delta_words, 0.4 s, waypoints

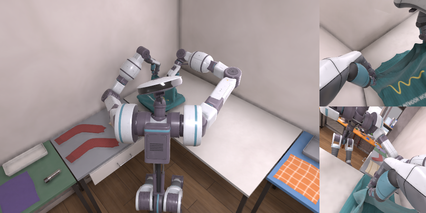R 47 1058 1445, -9 99 -10, -74 -13 -66, 0, tips 20 39 152, 30 55 152, 6 57 153. L -102 1061 1621, -11 99 -9, -73 -15 -66, 0, tips 21 -49 155, 30 -67 156, 5 -62 155. Base. Camera 1292, -3 66 75, 100 5 0

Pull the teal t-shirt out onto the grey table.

R left 22 up 29 near 18 tipaway 3 tipright 2t503508498i500497499m500500499 L left 22 up 30 near 20 tipaway 3 tipright 3 open 1t502482494i499511496m501506497 B500500500
